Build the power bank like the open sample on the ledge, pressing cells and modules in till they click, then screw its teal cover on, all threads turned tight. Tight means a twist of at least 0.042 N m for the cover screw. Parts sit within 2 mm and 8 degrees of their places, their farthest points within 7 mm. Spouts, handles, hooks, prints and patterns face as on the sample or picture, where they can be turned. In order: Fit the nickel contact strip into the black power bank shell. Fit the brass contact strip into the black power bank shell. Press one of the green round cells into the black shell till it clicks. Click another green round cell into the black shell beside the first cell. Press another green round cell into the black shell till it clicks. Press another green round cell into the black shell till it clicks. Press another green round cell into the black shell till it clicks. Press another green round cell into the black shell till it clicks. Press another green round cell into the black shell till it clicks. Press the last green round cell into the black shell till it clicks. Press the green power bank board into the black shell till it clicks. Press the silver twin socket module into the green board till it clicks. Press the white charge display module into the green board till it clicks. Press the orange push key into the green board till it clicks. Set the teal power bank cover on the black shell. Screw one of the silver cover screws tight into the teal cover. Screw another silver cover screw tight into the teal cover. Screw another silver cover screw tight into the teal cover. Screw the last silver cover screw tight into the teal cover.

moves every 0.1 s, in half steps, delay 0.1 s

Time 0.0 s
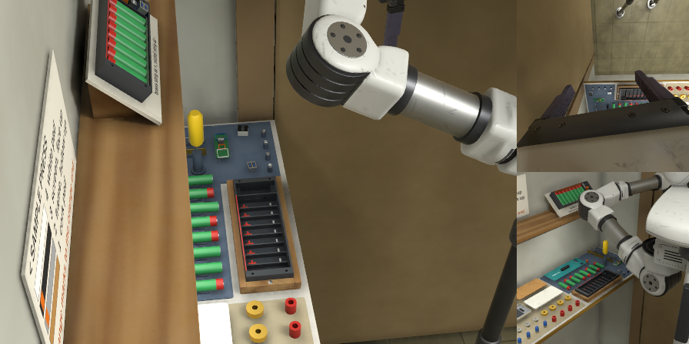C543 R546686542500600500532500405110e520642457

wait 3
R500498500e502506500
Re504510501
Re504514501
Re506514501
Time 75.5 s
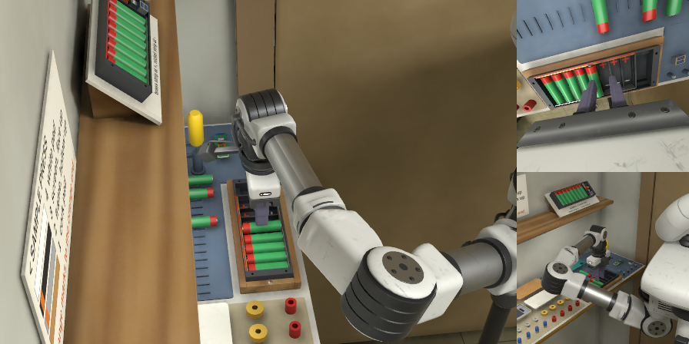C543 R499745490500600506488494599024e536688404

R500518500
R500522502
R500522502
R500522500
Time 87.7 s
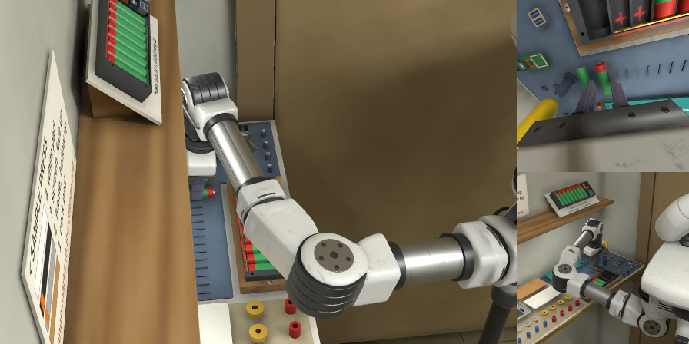C543 R470749509489599512511513401027e520704424

R500512500
R500506500
hold
hold
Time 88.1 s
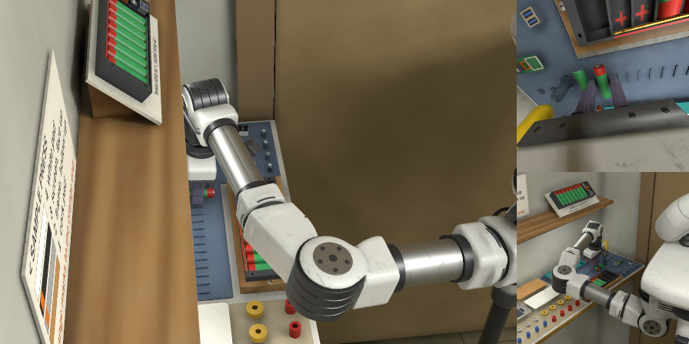C543 R470751509489599512511513401027e520705424

R500500500500500500482
hold
hold
hold
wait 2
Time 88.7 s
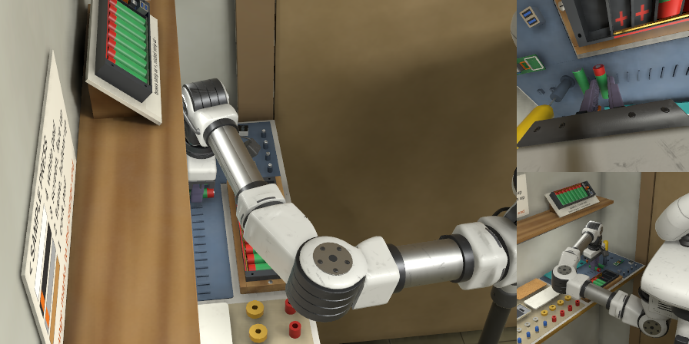C543 R470751509489599512511513401016e520705424

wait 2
R500492500
R500484500500498500500
R502478500502494500500
R504478499502488500500
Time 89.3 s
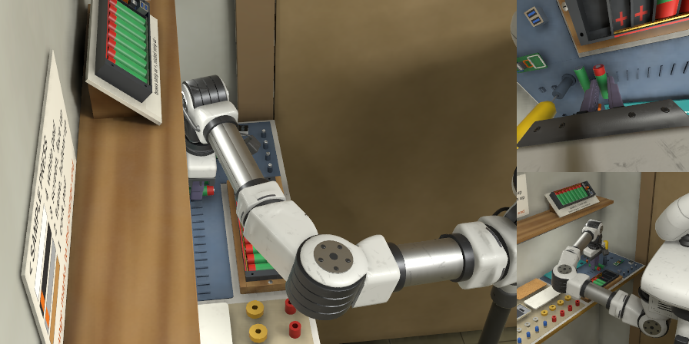C543 R470748509488599512513514402016e520704424

R511484493502466496500
R519490492505442491500
R526492489506422487500
R528488487506412483500
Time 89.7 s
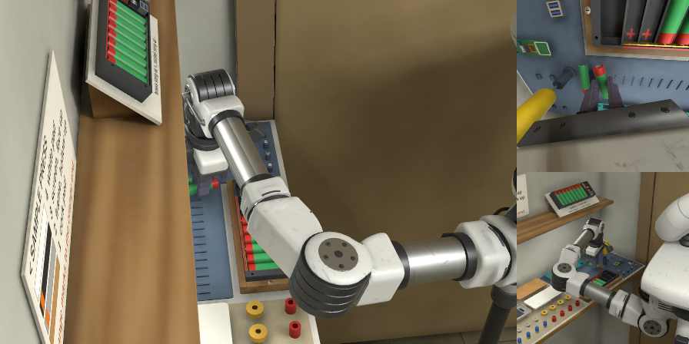C543 R474746508489599511548515414016e521701422

R530484486504406482500
R530484486504404482500
R530484486502404484500
R528484487500404484500
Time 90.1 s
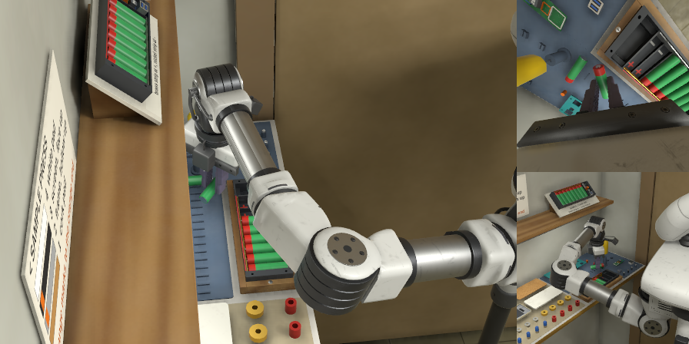C543 R480742505494600508593508465016e523696420

R528484487500404484500
R528488486500404486500
R530494486498402486500
R530498488496402487500
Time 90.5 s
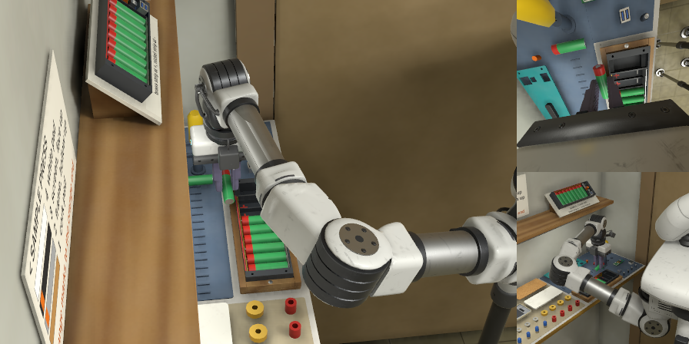C543 R486740502500600505594498533016e526690419

R530500488494402487500
R530502486493402489500e506500489
R532502486493402489500e504506486
R530506486491404491500e508496487
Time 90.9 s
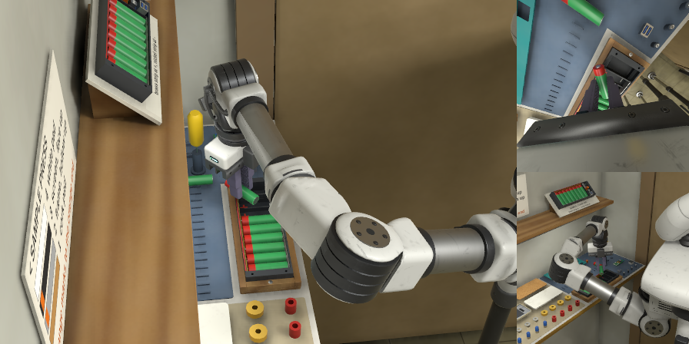C543 R492740499506600503550495586016e528688416

R528508487491410491500e506502489
R526512489491420493500e503506490
R517510492493442493500
R511506495494464497500
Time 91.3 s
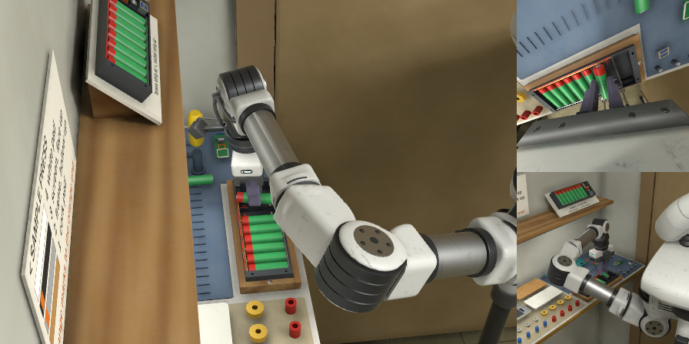C543 R498742497510600501497500600016e529687415

R506502499498482498500
R502502498
hold
hold
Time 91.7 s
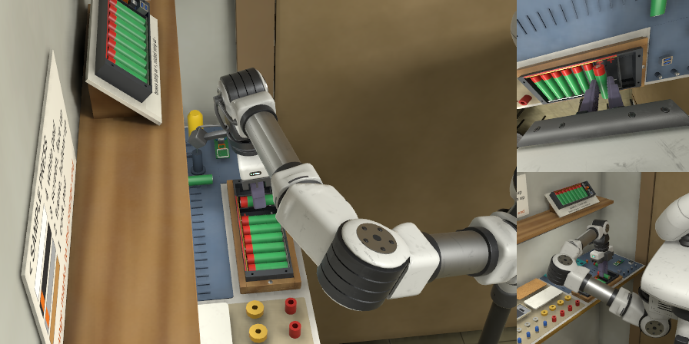C543 R498743497511599501489500599016e530687414

R500502500
R500506500
R500514500
R500518500
R500514500
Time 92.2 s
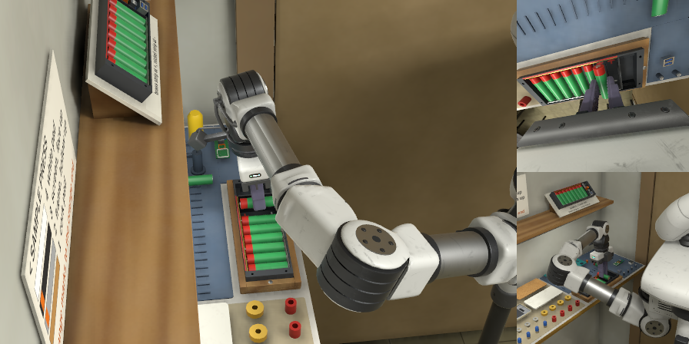C543 R498745497511599501489500599016e529688414

R500510500500498502510
R500504500500498502508
R500502500500500500500
hold
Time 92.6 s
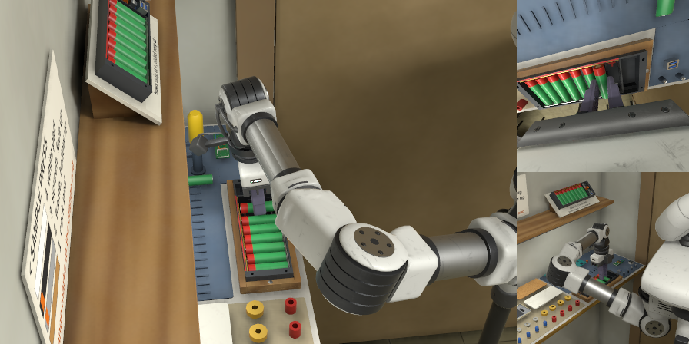C543 R498746497510600501488500599016e529688414

hold
hold
R500498500
R500488500501500504500
R500480502505500511500
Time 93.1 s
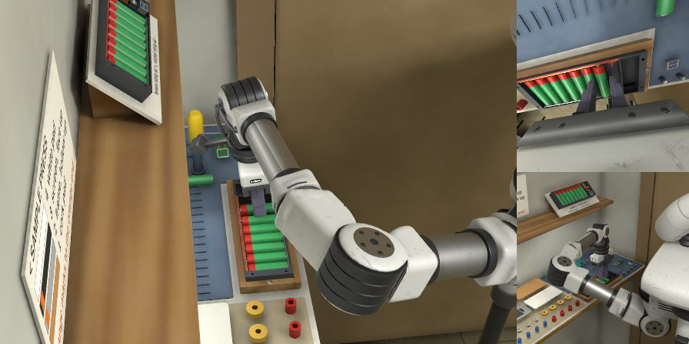C543 R498746497510599501488500599024e530688414

R501482508506500513500e508500485
R500492514508500513500e502514488
R498500518507500509500e495520495
R498502516503500506500e489522505
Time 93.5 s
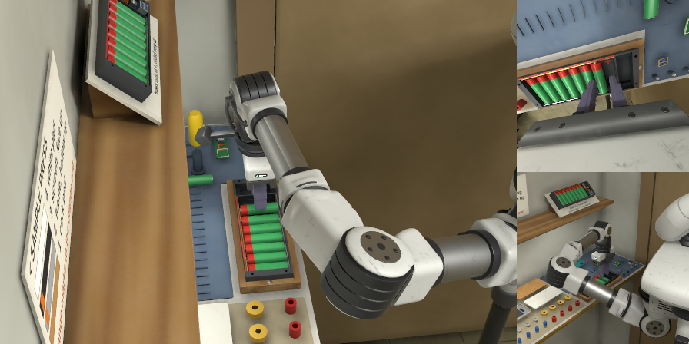C543 R498743499501600506489494599024e530689411

R499506510
R500512502
R500514500
R500516500
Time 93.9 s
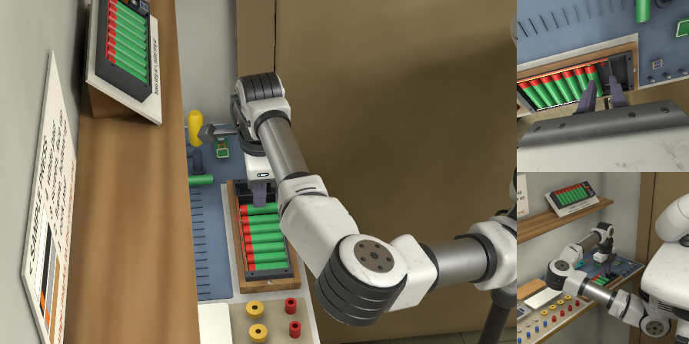C543 R498745500499600506489494599024e529692412

R500518500
R500522500
R500522500
R500522502
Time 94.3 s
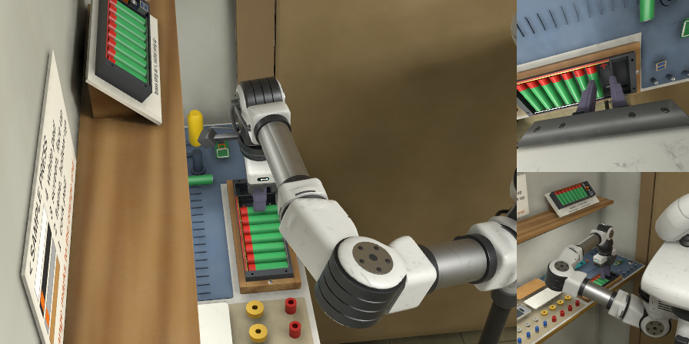C543 R498747500499600506489494599024e529692412

hold
hold
R500512502
R498504502502500500503
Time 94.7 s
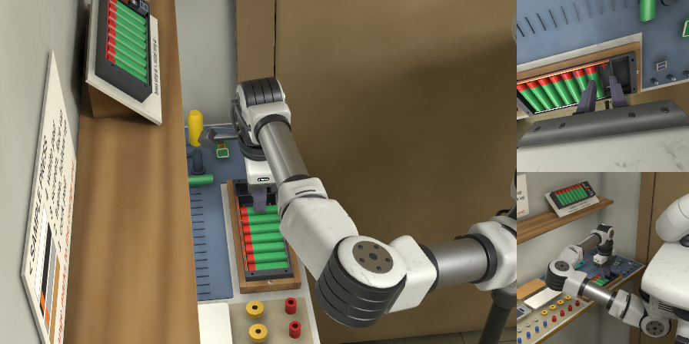C543 R498747500499600505489495599025e529692412

R493494505
R487484510503498506500
R475480519502498512500
R464482528502498518500
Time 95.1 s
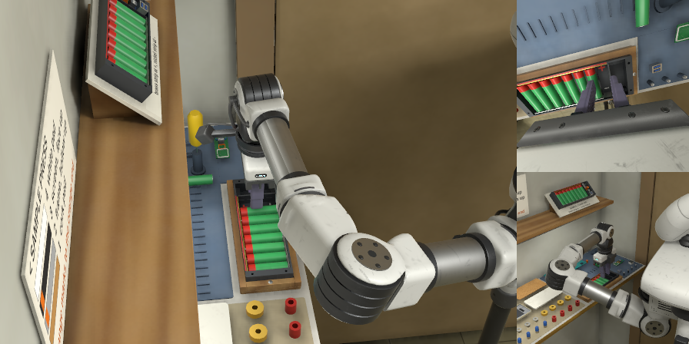C543 R495744502495600507488493599028e529691414

R451486534501498522500
R443490539501498526500
R440498543500498528500
R442510543500498530500
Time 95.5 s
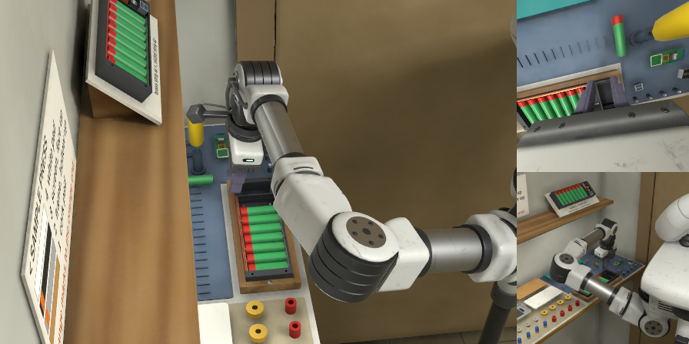C543 R484742510478597506488491599028e526687421

R446516541502498529500
R453518536503496527500
R466514526504498519500
R480508518502500512500
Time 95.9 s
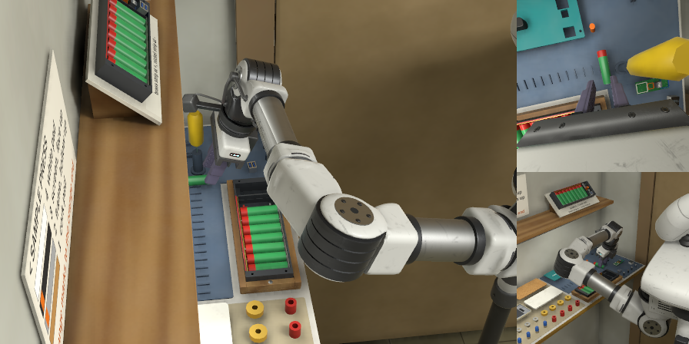C543 R474746517461592507488487599028e524687427

hold
hold
R500500500
hold
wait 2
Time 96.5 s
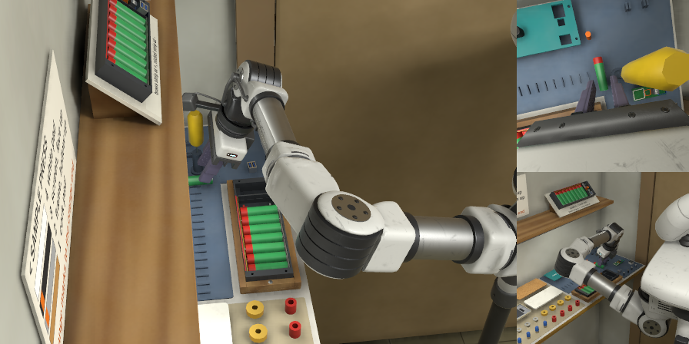C543 R473746518458591508489487598028e523688427

R500504500
R500510500
R500516500
R500520500
R500518500
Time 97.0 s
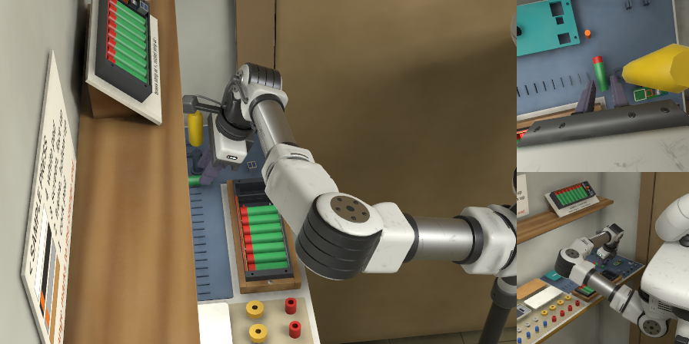C543 R473748518458591508489487598028e523689427

R500512500
hold
hold
R500500500500500500481
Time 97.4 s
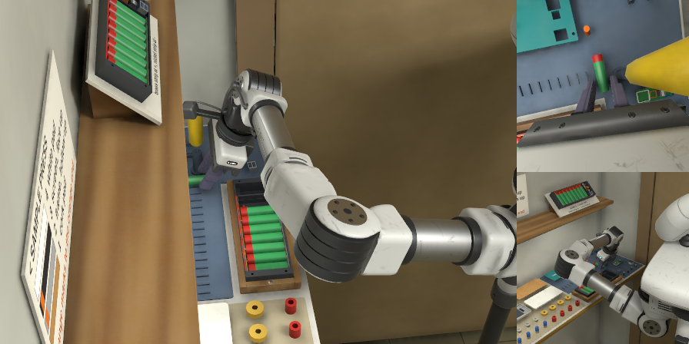C543 R473750518458591508489487598028e523689427

hold
hold
hold
hold
hold
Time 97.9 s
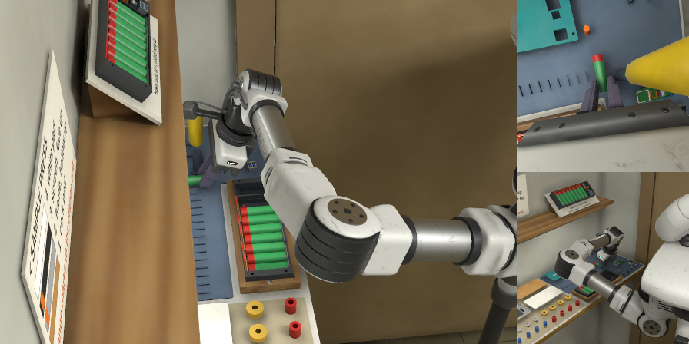C543 R473750518458591508489487598016e523689427

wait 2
R500492500
R500484498
R504474497
R511470493498500500500e501506492
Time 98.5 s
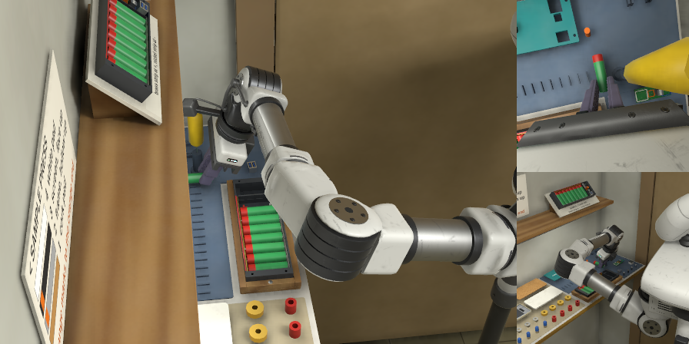C543 R473747518458591508489487598016e523688427

R531466482494500499500e502510482
R551466468490500499500e512494473
R568474458488500498500e514494468
R580488456488500498500e510510467
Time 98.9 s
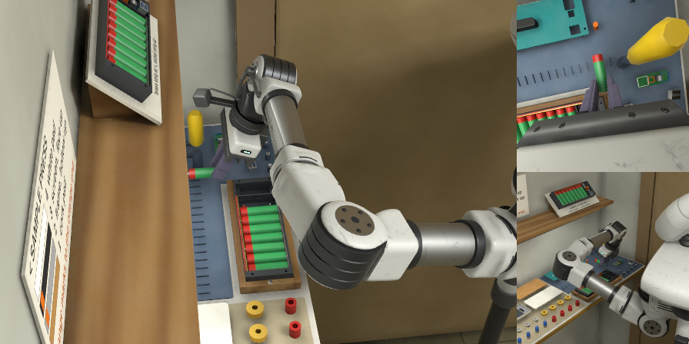C543 R483741512459591503489492599016e525688422

R585502455488498498500e512506467
R584508457488498498500
R565508466
R541508479494500497500
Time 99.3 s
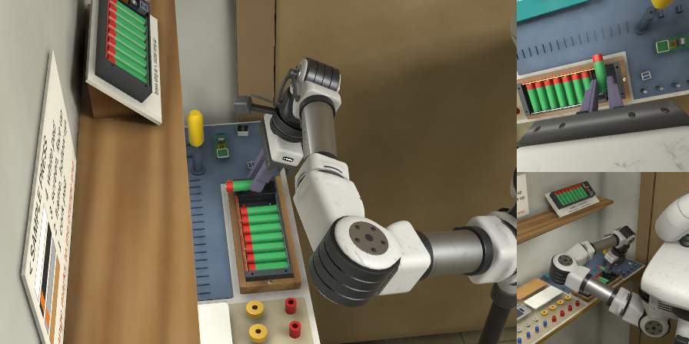C543 R499741504459591496488499599016e528688416

R519504490
hold
hold
hold
